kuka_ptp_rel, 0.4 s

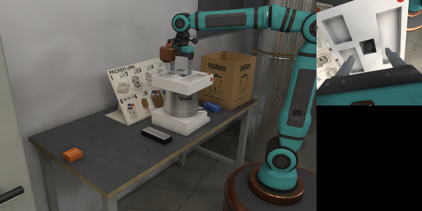R joints -17 -9 104 0 85 -70, 547 145 285, 0 1 -100, -100 7 0, 90. Base. Camera -159 1285 646, 55 -74 -38, -80 -59 0

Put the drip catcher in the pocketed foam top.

PTP_REL {A1 -9.73, A2 3.63, A3 -5.63, A4 -0.44, A5 1.91, A6 35.57}
